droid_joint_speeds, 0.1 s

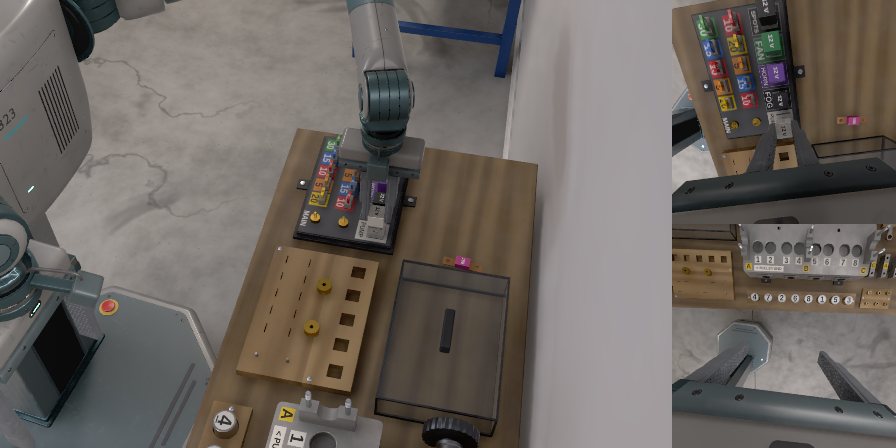R joints 126 70 -90 128 -58 109 -117, 382 -365 316, 0 0 -100, 0 -100 0, 128. L joints 94 39 -101 105 -89 81 -17, 591 191 56, 0 -1 -100, 99 11 -1, 27. Torso joints 670. Camera 798 -664 1085, -20 60 -77, 95 32 0

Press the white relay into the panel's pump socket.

[0.00, 0.00, 0.00, 0.00, 0.00, 0.00, 0.00, 0.00, 0.00, 0.00, 0.00, 0.00, 0.00, 0.00, 0.00, 1.00, 0.000]
